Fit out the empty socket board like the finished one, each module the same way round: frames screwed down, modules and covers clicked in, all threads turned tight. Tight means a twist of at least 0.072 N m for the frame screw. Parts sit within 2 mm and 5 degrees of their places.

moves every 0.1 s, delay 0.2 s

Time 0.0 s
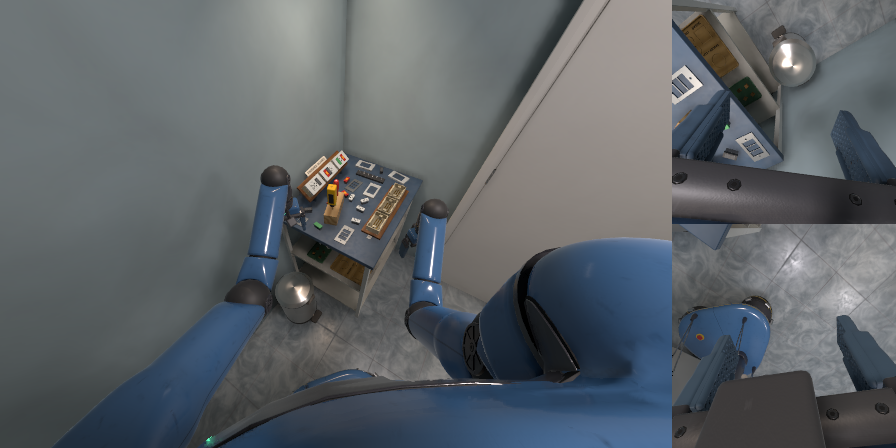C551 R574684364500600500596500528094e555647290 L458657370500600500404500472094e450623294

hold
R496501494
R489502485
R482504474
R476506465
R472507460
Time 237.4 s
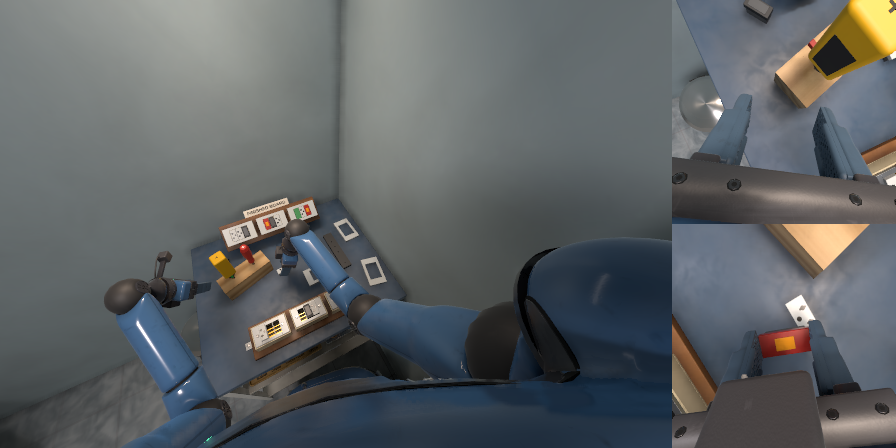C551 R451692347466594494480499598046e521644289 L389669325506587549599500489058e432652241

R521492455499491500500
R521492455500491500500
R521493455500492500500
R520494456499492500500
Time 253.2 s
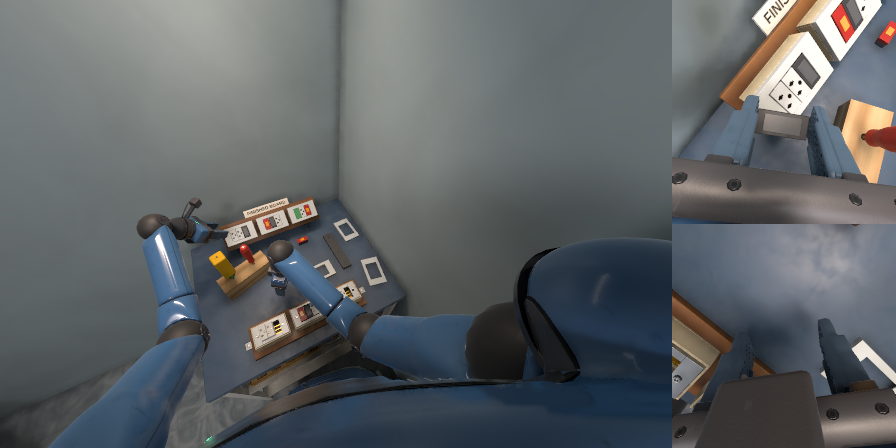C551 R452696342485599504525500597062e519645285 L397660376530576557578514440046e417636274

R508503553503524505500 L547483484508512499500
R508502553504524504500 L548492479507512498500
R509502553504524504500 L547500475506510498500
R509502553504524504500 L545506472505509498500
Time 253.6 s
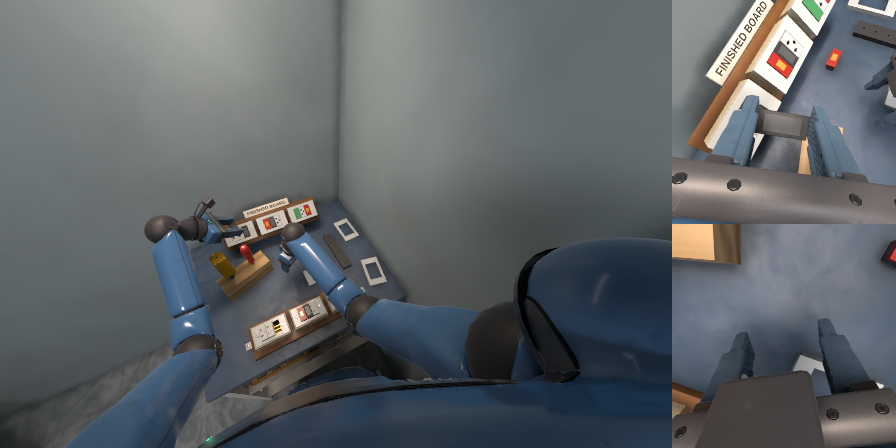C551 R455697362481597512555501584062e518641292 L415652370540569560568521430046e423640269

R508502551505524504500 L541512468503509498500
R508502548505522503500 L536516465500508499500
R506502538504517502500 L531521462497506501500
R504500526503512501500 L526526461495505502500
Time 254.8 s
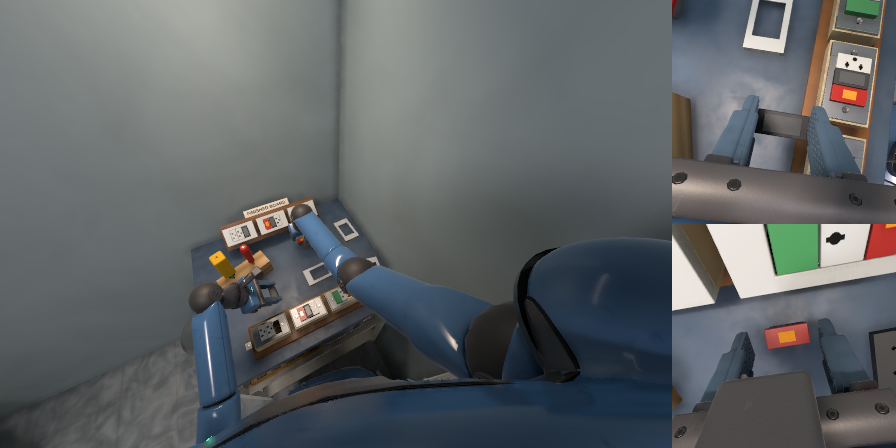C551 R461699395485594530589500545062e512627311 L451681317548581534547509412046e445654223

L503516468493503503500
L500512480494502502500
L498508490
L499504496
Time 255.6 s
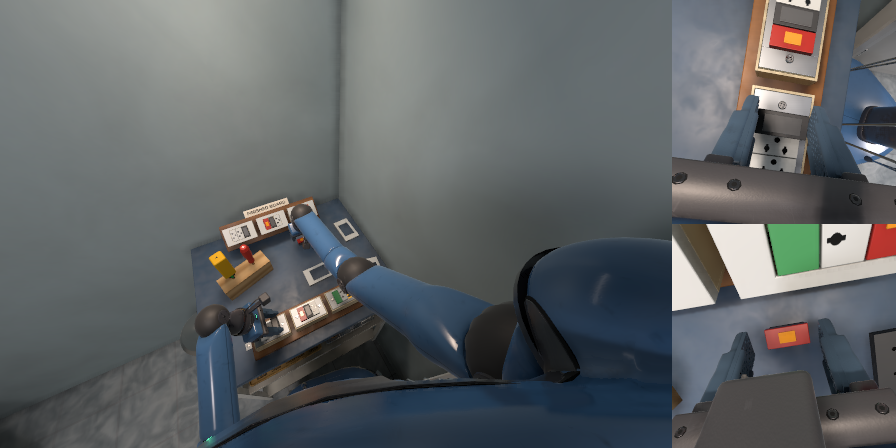C551 R461699395485594531589500545062e512627311 L452690302545587522544500410046e448653213

hold
L500503500500499500500
L500505499
L500506499
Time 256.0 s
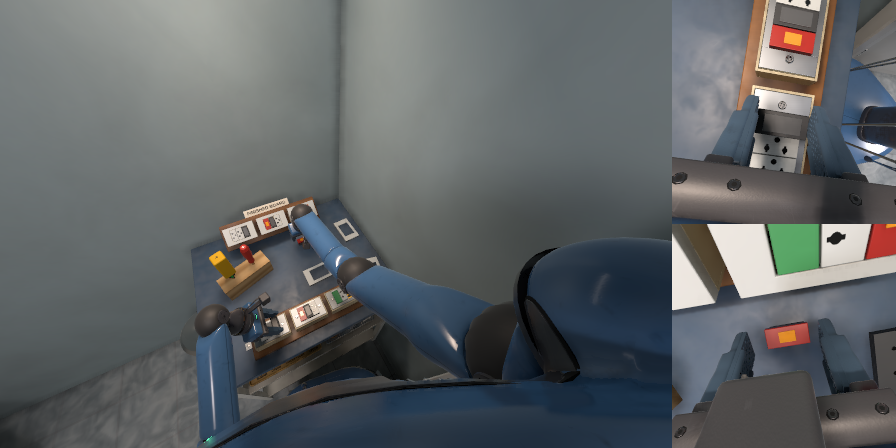C551 R461699395485594531589500545062e512627311 L452690302545587522544500410046e448653213

L500506500
L500506500
L500506500
hold
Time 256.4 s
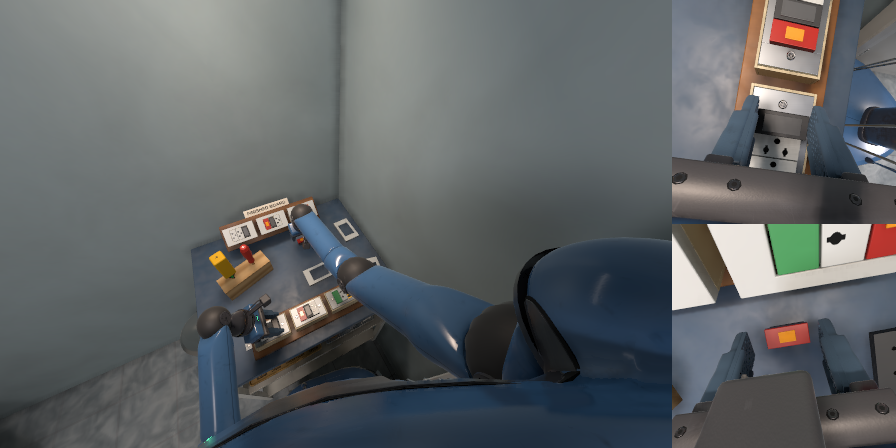C551 R461699395485594531589500545062e512627311 L452693302545587522544500410046e448652213

hold
L500507500
L500512500
L500514499
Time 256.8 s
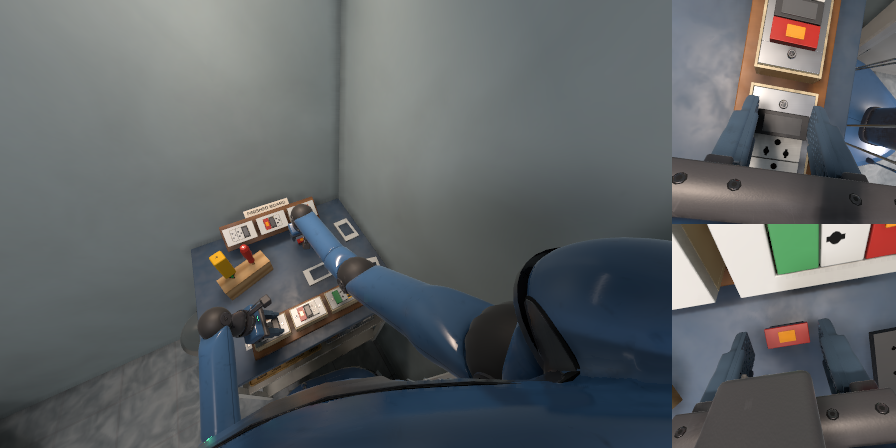C551 R461699395485594531589500545062e512627312 L452694302545587522544500410046e448652213

L500515499
L500516499
L500513499
L500509499
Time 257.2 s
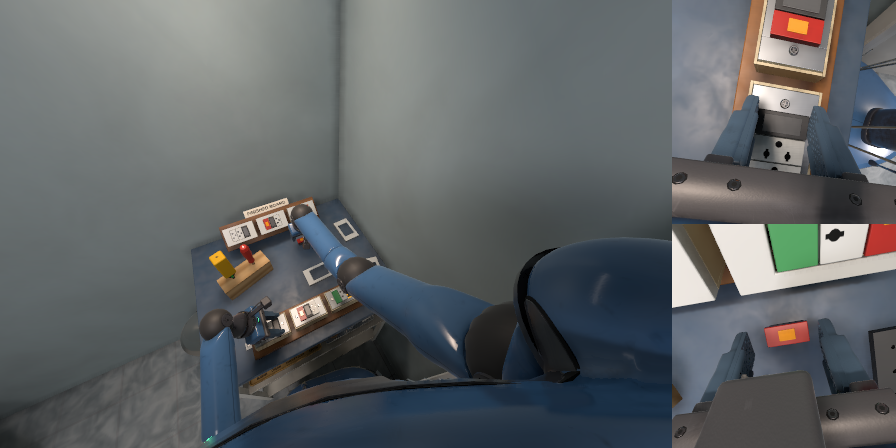C551 R461699396485594531589500545062e512627312 L451696302545586523544501410046e448652213

L500505499
L500501499
L500497499
hold
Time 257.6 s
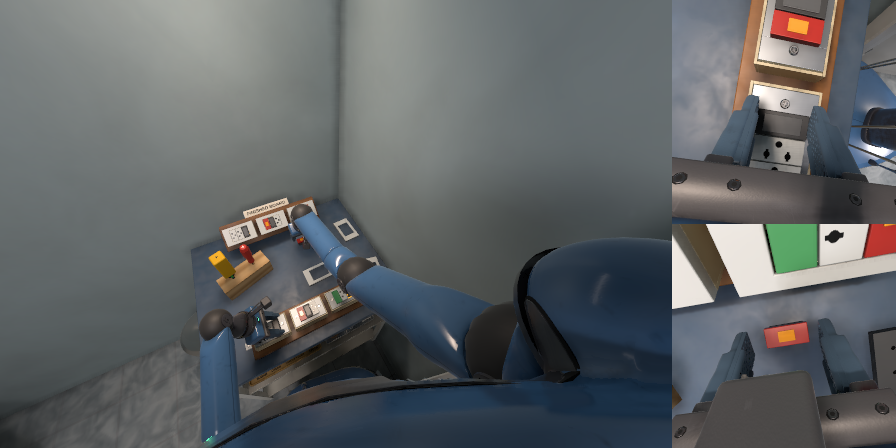C551 R461699395485594531589500545062e512627311 L452696302545586523544501410046e448652212

hold
hold
R501507499
R501514500
R501515500500501500500
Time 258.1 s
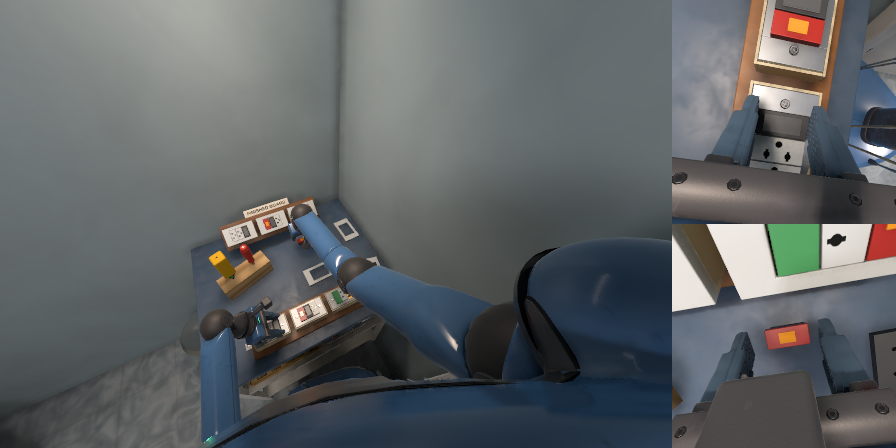C551 R461699395485594531589500545062e512627312 L452696302545586523544501410046e448652212

R500513499
R500507499
hold
hold
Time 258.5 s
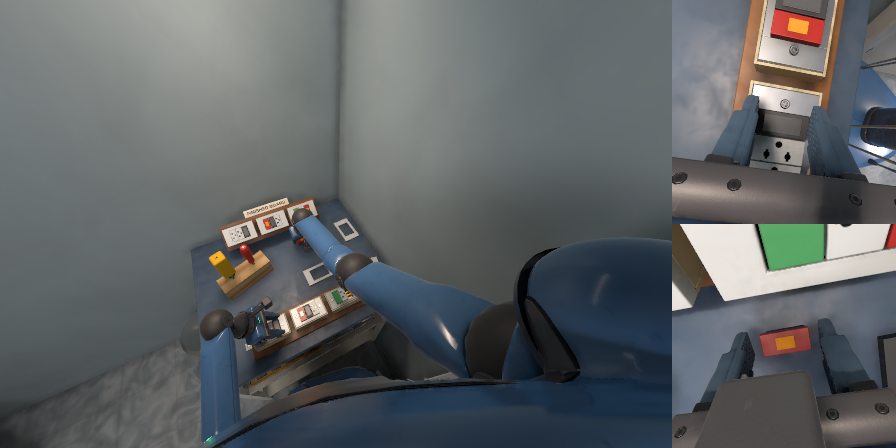C551 R461705395485594530590500544062e511624313 L452696301545587523544500410046e448652211

R500500499500500500475 L500497499499500500512
R500500499
hold
hold
hold
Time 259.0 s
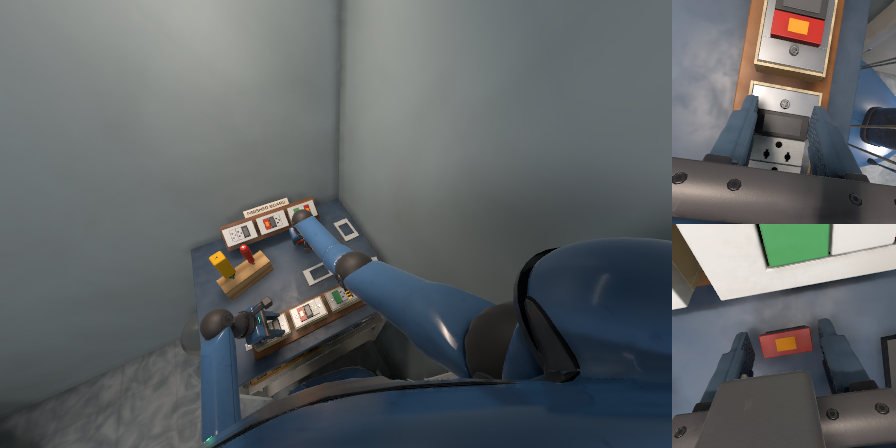C551 R461706395485594531590500545055e511624314 L452695302545587522544500410058e448652212

L500500500500500500500
L500500500
hold
hold
R506493502501495500500 L500490500
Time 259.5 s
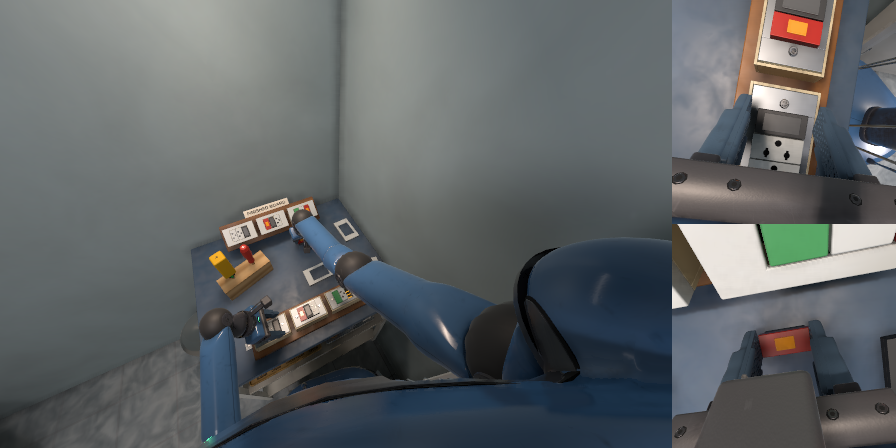C551 R461706395485594531590500545046e511624314 L452695302545587522544500410058e448652212

R513487504501489500500 L500481500
R522483502501483500500 L500479500
R530479498502477500500 L501482500
R534476493504472500500 L501489500
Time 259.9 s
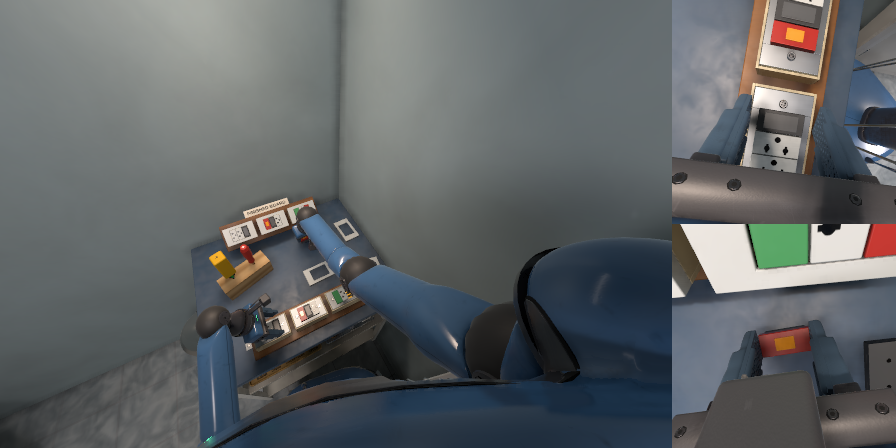C551 R465702396482594530584499554046e514627312 L452690302545587522545500410058e448652213

R534474488506469500500
R533472483507468500500 L500500499
R531471480508469500500
R529470476510469500500
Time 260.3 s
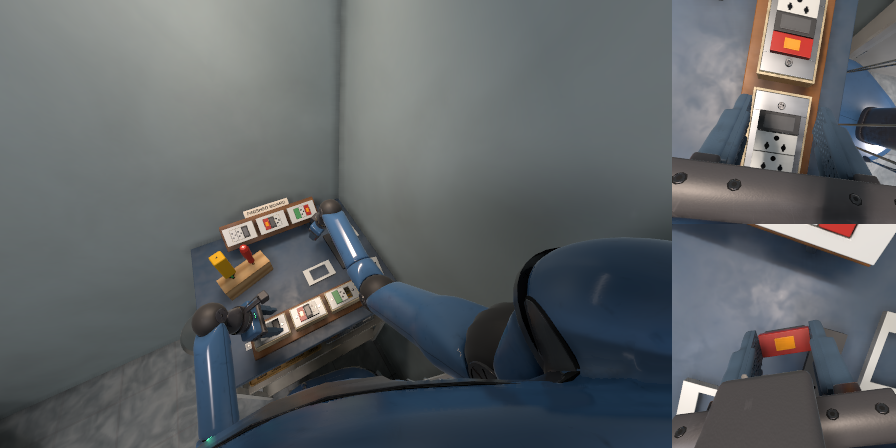C551 R481689391468591525548493587046e529640302 L452686302545587522544500410058e447653214

R528470473511470500500
R526473471511471500500
R523478468510473499500
R520490461506477497500
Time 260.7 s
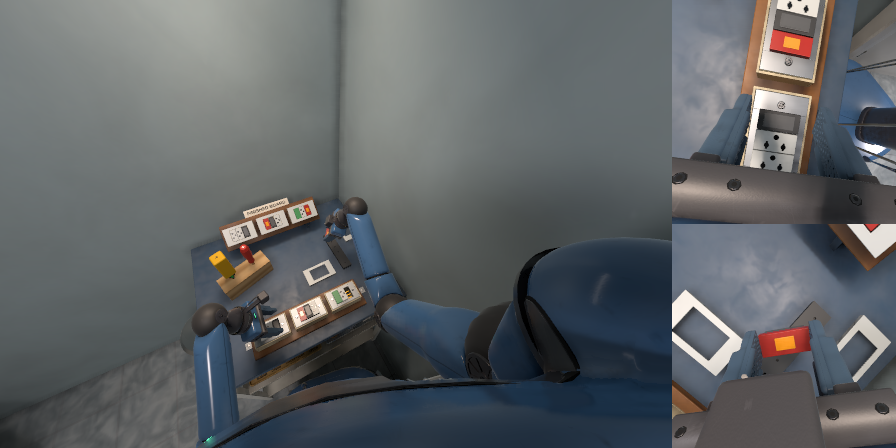C551 R492678381458588523511479597046e536645294 L452686302545587522544500410058e448653214

R518502455501480495500
R516512453496484495500
R514518454493488494500
R513521454492491493500
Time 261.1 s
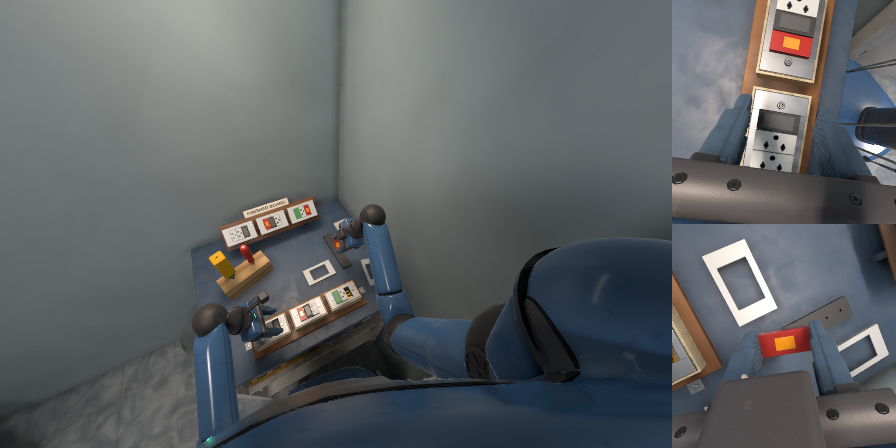C551 R501675364456588515477473593046e542650283 L452686302545587522544500410058e448653214

R513523454490493493500
R513522455489494493500
R512519457490494494500
R508514467492495496500
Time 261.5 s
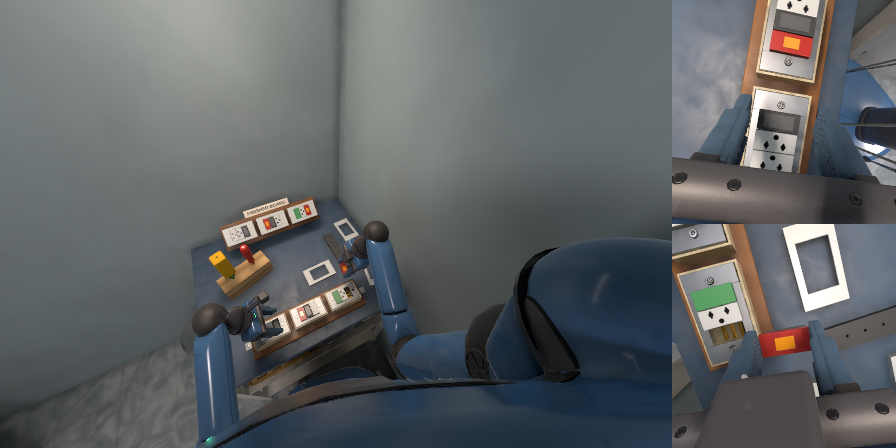C551 R508686341465594495462491592046e545653269 L452686302545587522544500410058e448653214

R503509478495496498500
R500504488497498499500
R500501495
hold
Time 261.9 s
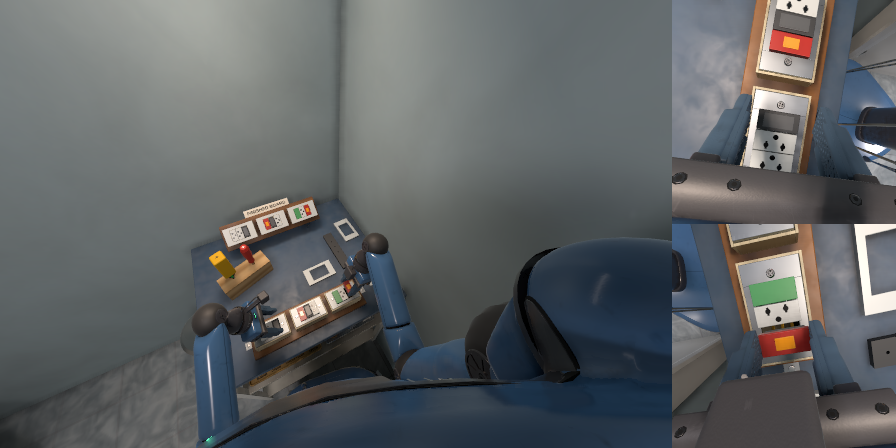C551 R510690330470594485456500590046e546654263 L452686302545587522544500410058e448653214

R500500500
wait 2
R500502500
R501505500
R501507500
R501506500
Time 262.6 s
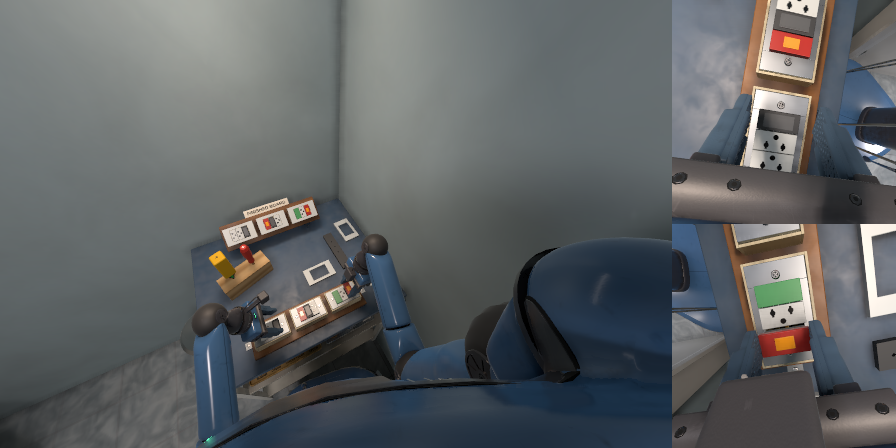C551 R510691330470594485456500590046e546654263 L452686302545587522544500410058e448653214

R500506500
R500506500
hold
hold
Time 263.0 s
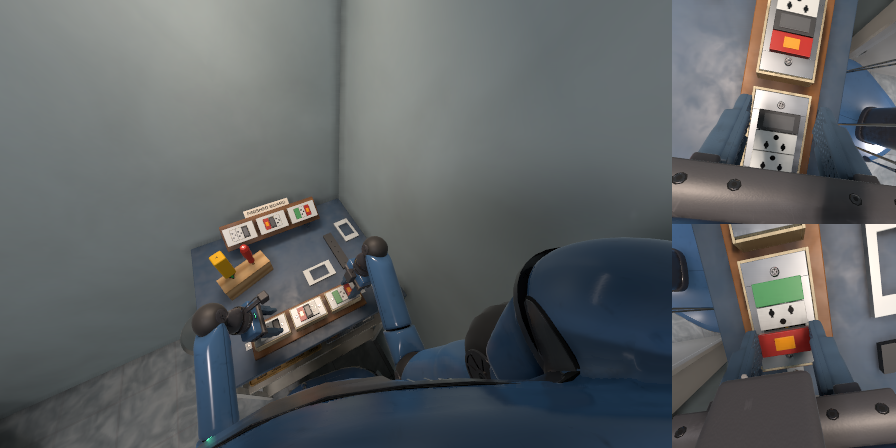C551 R510693330469594485456500590046e546654262 L452686302545587522544500410058e448653214

R500507500
R500513500
R500515500
R501515499
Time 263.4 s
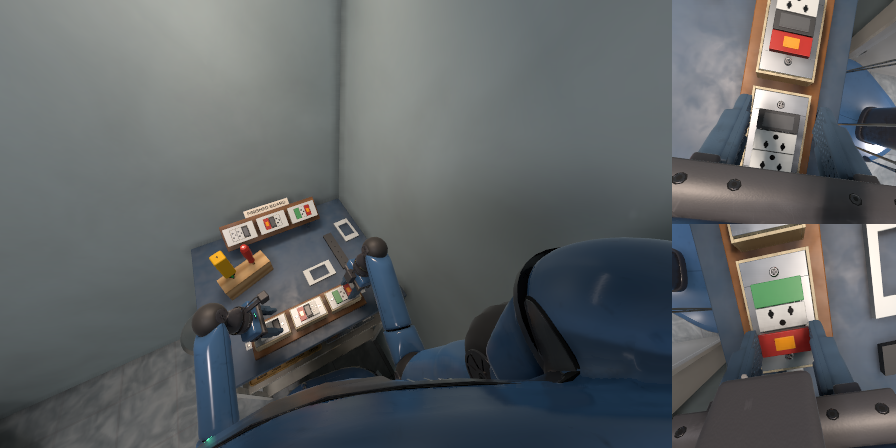C551 R510695330469594485456500590046e546654262 L452686302545587522544500410058e448653214

R501517499
hold
R500510500
R500505500
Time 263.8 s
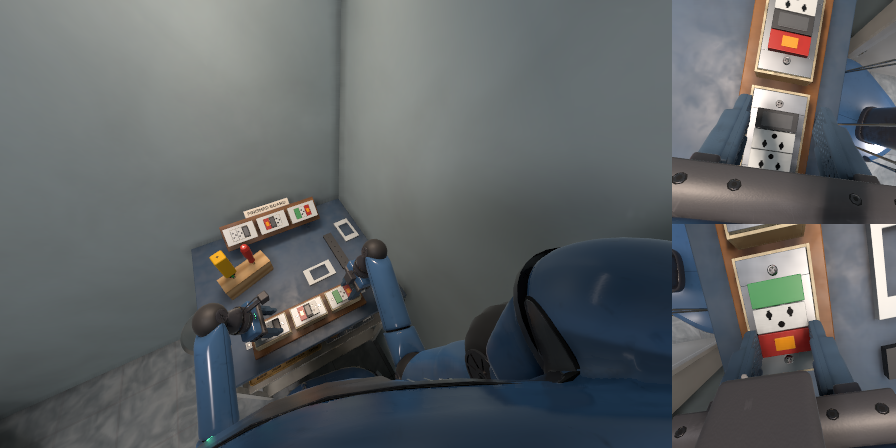C551 R510697331469594485456500590046e546654263 L452687302545587522544500410058e448653215

R500501500
R500498500
R500497500
hold
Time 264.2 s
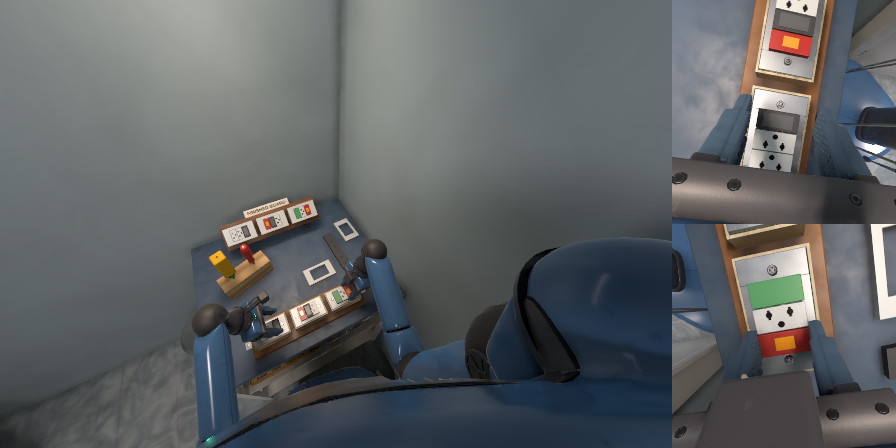C551 R510696330469594485456500590046e546654262 L452686302545587522544500410058e448653213

hold
R500499499500500500500
hold
hold
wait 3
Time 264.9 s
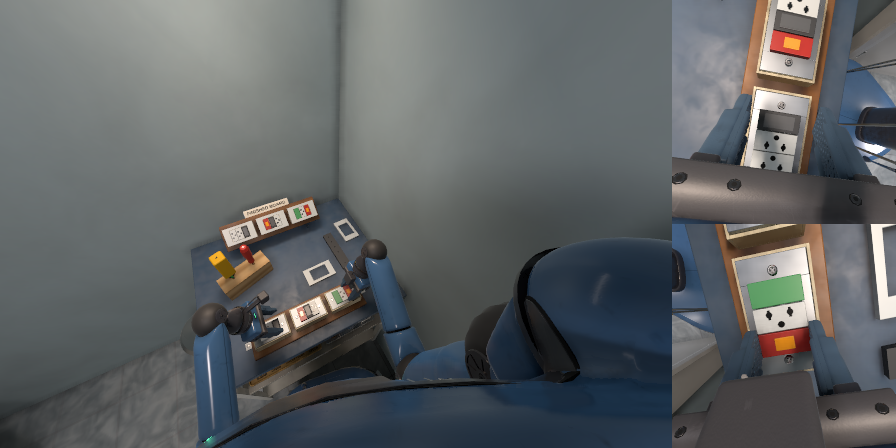C551 R510697330469594485456500590046e546654261 L452686301545587522544500410058e448653213

hold
hold
R500500500500500500512
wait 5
R500498500500501500528
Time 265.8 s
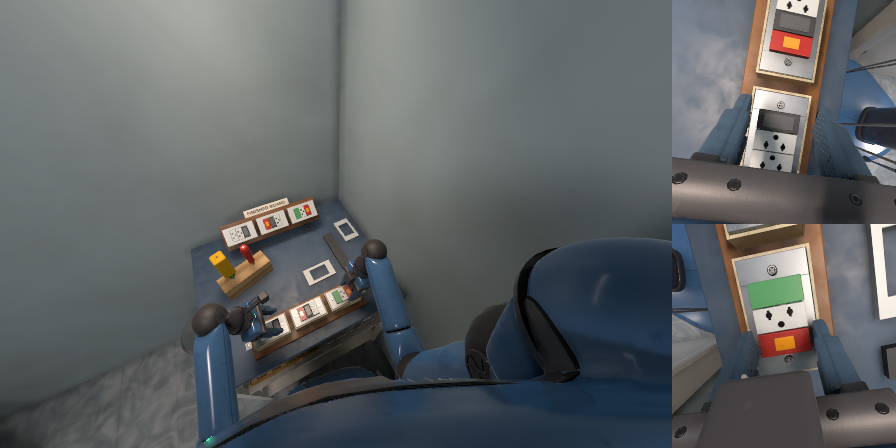C551 R510697330469594485456500590058e546654262 L452686302545587522544500410058e448653214

R500493503500503500500
R500489509500507500500
R500490521499515500500
R500494532499522500500 L501500502500500501528
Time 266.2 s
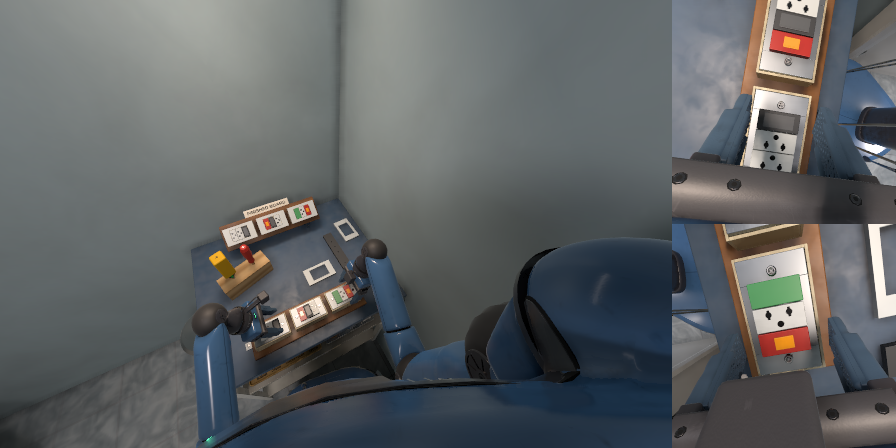C551 R510695331469594486459500591086e546654263 L452686302545587522544500410058e448653214

R499498542500524500500 L506501511499500503500
R499500550501524500500 L512503522497500505500
R500503553500523500500 L518504533496499508500
R500505553500522500500 L522505540495499510500
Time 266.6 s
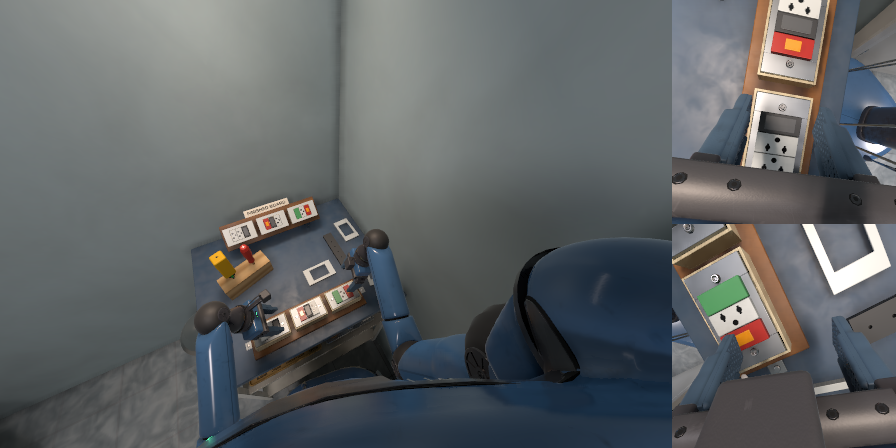C551 R509692344466594495486500599086e545653270 L453687304543588522544500410058e447653215

R500505552500524500500 L524505543495499510500
R501505552501527500500 L524504543495500510500
R502505552501528500500 L524504543495500510500
R501504552501528500500 L524505543495499510500
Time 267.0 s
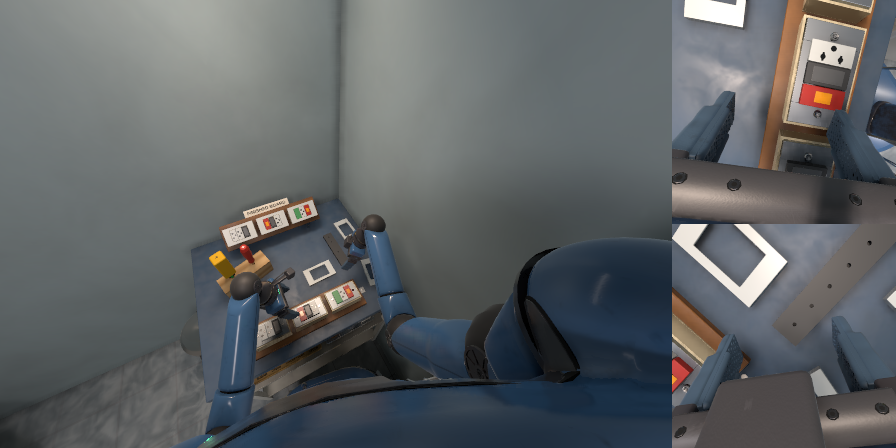C551 R509694367466594506522501598086e543649285 L462689320530594515545500411086e444653233

R501504552501528499500 L524506543496499509500
R501505551500527499500 L524507542496500508500
R501505549500526500500 L522510540495500509500
R501504545501524500500 L519513536495499510500
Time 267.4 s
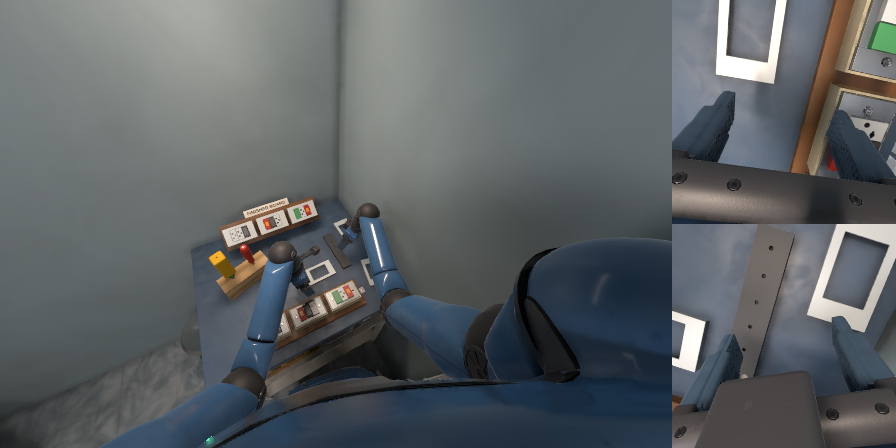C551 R510697393474594522564500577086e539641304 L474692341514599507546500411086e452646263

R501503535501519500500 L513515525497499508500
R501502523501513500500 L507514512499500504500
R500500510501507500500 L502509504500500502500
L500504501
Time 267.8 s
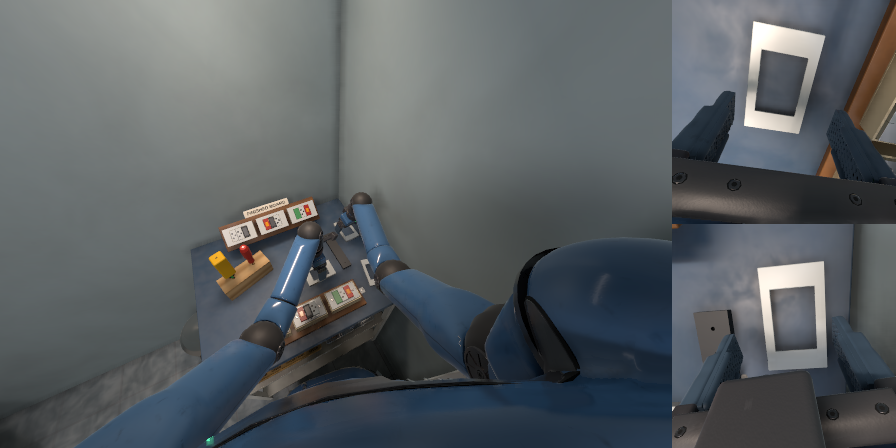C551 R511699410482594529585501552086e536631316 L482698354501600500547500412086e459636278

hold
hold
hold
hold
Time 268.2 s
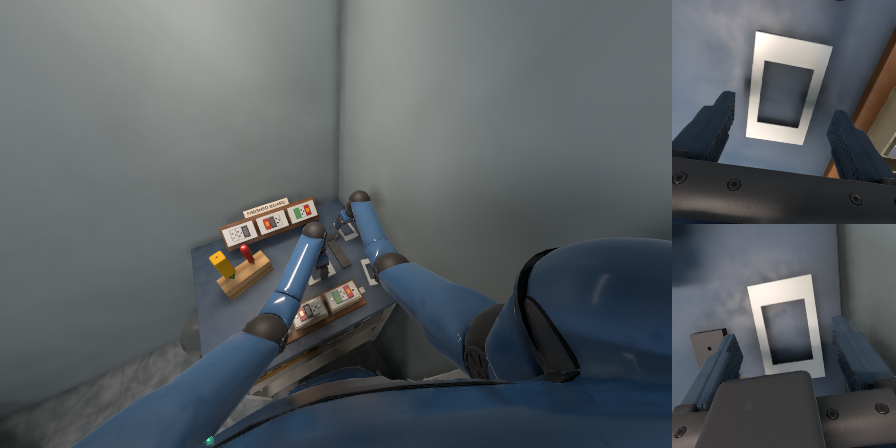C551 R511699412483594530587500548086e536631317 L482700356500600500547500412086e460636279

hold
L500507500
L500514500
L500517501
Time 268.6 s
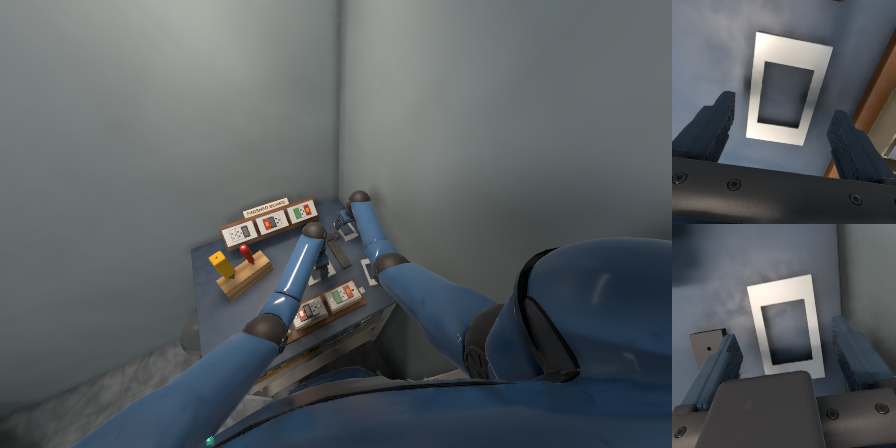C551 R511699412483594530587500549086e536631317 L482700356500600500547500412086e459636279

L500516501
L500514500
L500512500
L500507500
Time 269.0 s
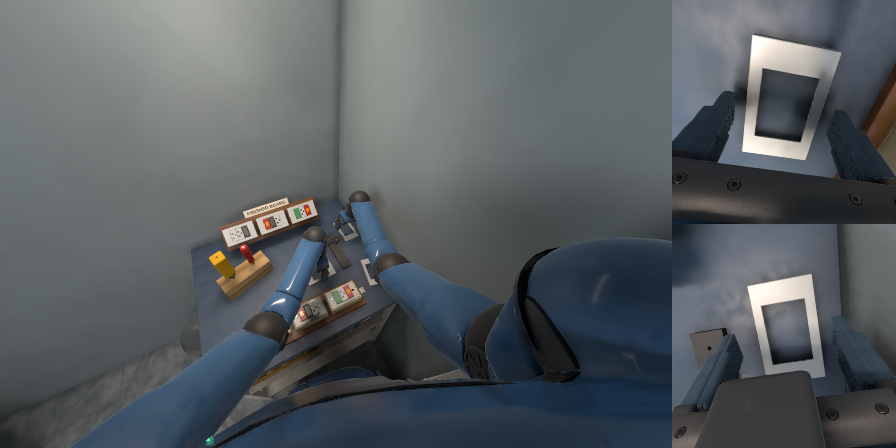C551 R511699412483594530587500549086e536631317 L482708356500600500547500412086e460635280

hold
hold
L500500499500500500475
hold
hold
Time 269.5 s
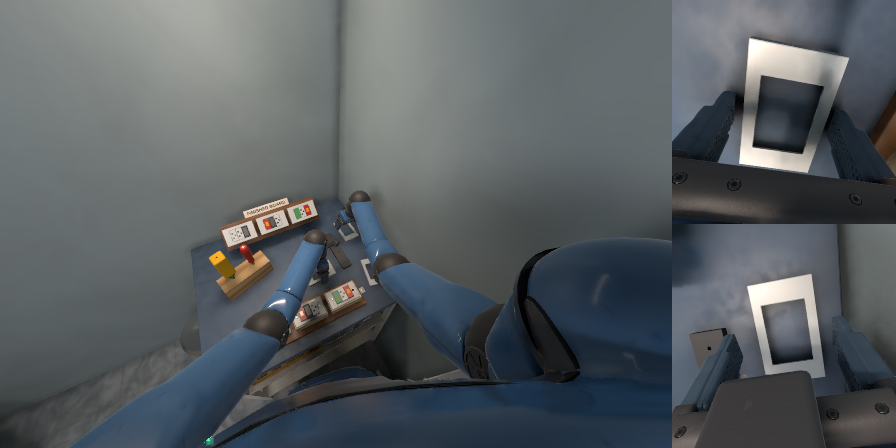C551 R511699412483594530587500549086e536631317 L482710356500600500547500412086e460634281

hold
hold
hold
hold
hold
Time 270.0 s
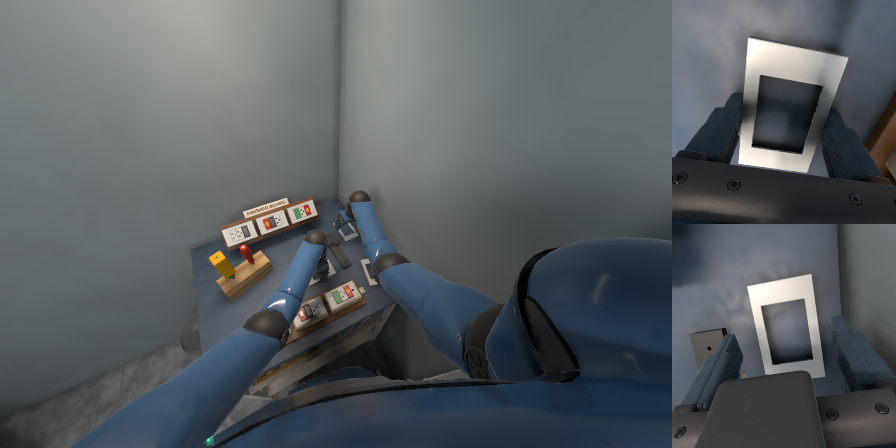C551 R511699412483594530587500549086e536631317 L482710356500600500547500412070e460634281

L496494494
L491489486
L485484477
L480481469499501500500
L477479464
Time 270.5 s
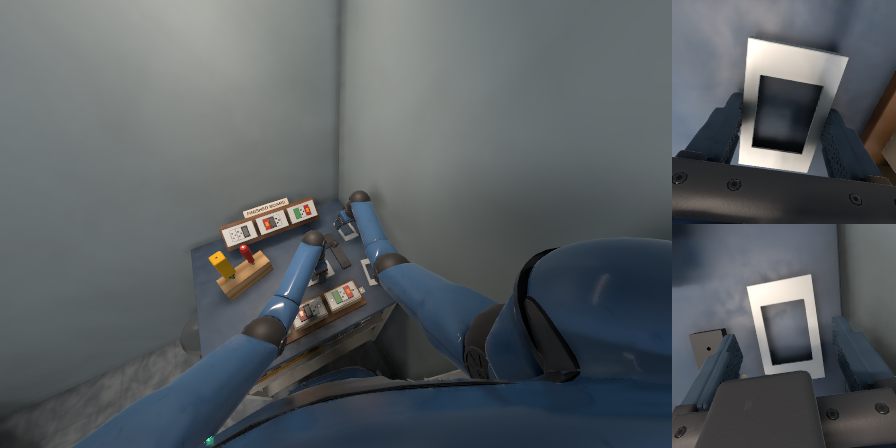C551 R511699412483594530587500549086e536631316 L479707352500600501547500412070e457640273

L476478462
L476479462
L476480462500501500500
L474485460
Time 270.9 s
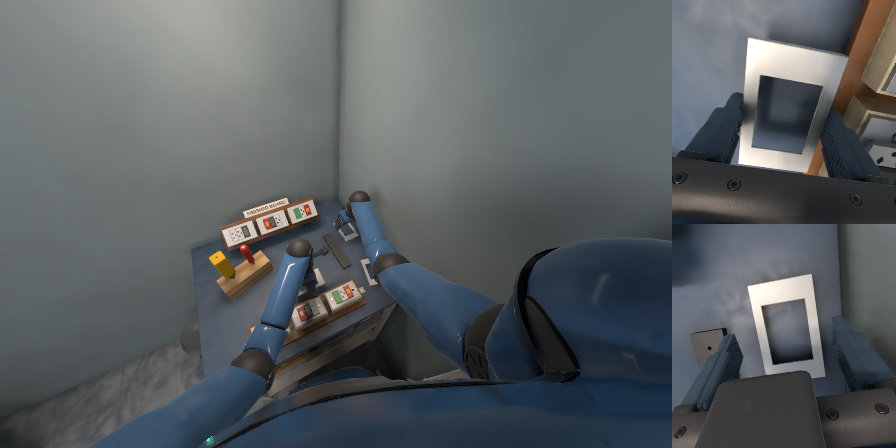C551 R511699412483594530587500549086e536631317 L469698336500600500546500411070e451648257

L473490459
L473494458499501501500
L473496458
L474498459
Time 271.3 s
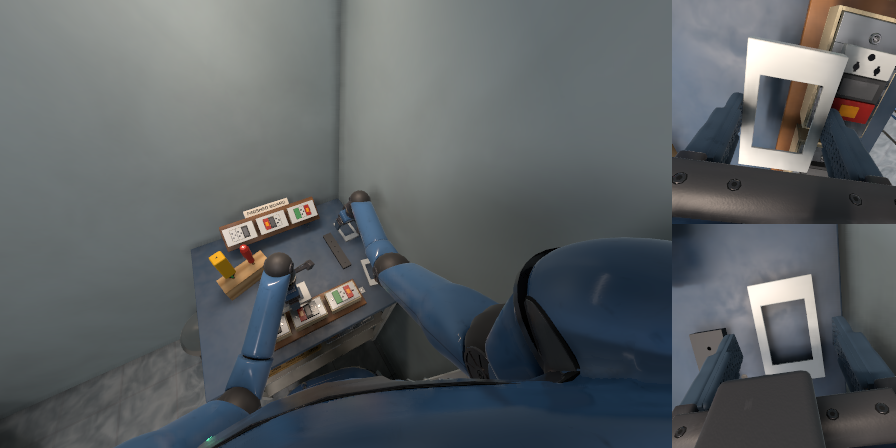C551 R511699412483594530587500549086e536631317 L458692319501600501545500411070e445653239

L476500463
L482504472
L488507482500501500500
L494505491
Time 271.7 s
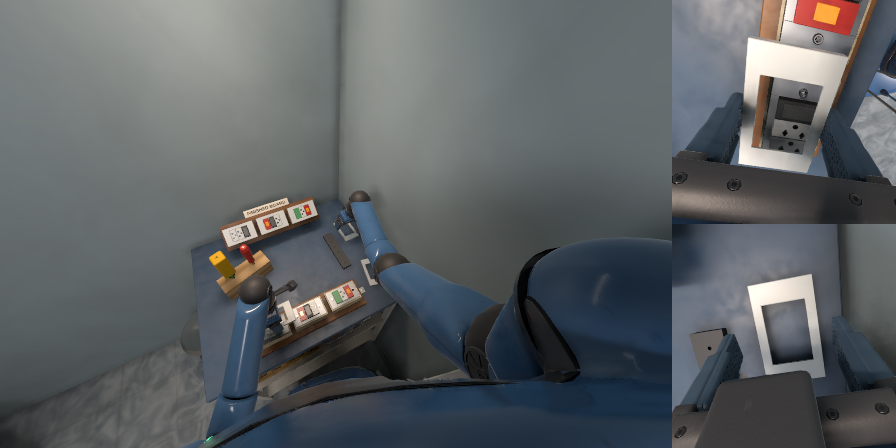C551 R511699412483594530587500549086e536631317 L448691303500600500545500411070e444654226

L498502496
hold
hold
L500503500
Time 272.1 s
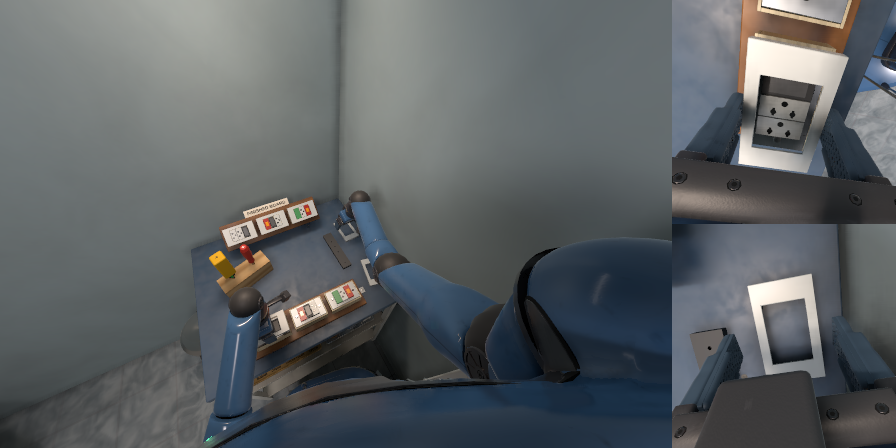C551 R511699412483594530587500549086e536631317 L445693298500600500544500410070e444653220

L500506500
L500508500
L500508500
L500507500
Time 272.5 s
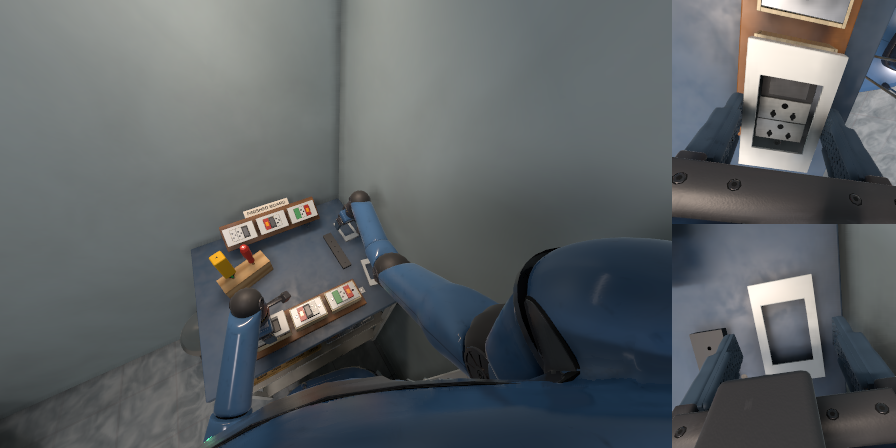C551 R511699412483594530587500549086e536631317 L445695298500600500544500410070e444653220

L500506500
hold
hold
L500504500
